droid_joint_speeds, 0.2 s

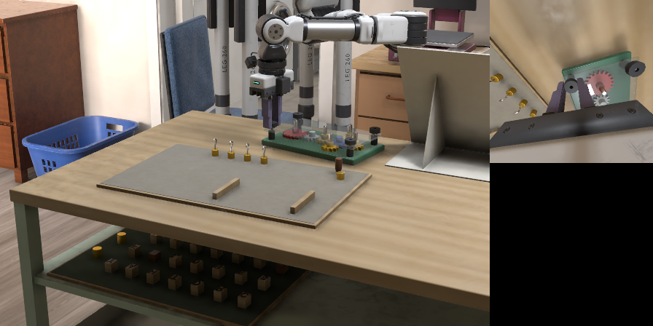R joints -19 95 84 115 -97 -93 55, 584 -276 62, 0 0 -100, -47 88 0, 23. Torso joints 609. Base. Camera 2339 -992 604, -89 33 -32, 35 94 -1

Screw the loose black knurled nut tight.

[0.00, -0.16, -0.04, 0.02, 0.13, -0.06, 2.02, 1.00, 0.025, 0.000, 0.000, 0.00]
